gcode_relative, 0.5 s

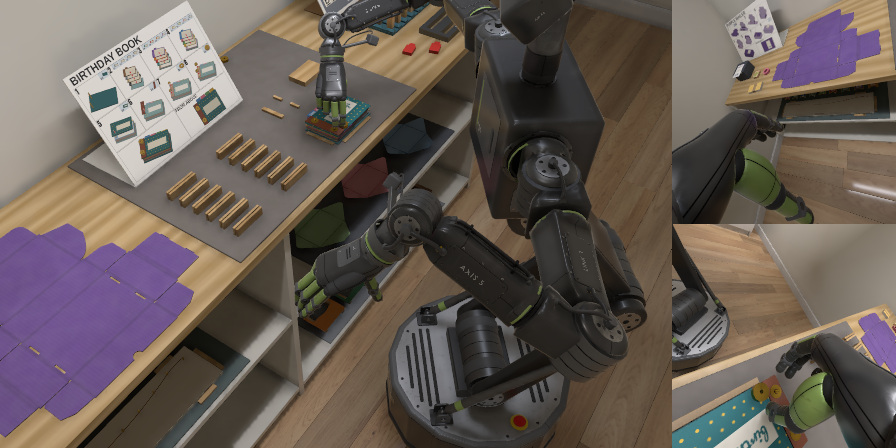R 382 -361 877, 0 0 -100, 3 100 0, 38, tips 15 20 124, 24 73 125, 6 73 125, -10 40 66, -21 39 60. L 402 390 1098, 0 0 -100, -100 0 0, 96, tips 15 12 123, 21 -106 124, 4 -106 125, -13 -107 122, -28 -104 102. Base. Camera 415 1070 1990, -1 -69 -73, -100 3 -2

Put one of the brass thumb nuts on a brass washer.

T1 G91 G1 X-5.7 Y-3.9 Z0.2 A0.1 B-0.3 C34.4 S38.4
T2 G91 G1 X0.3 Y0.0 Z-0.1
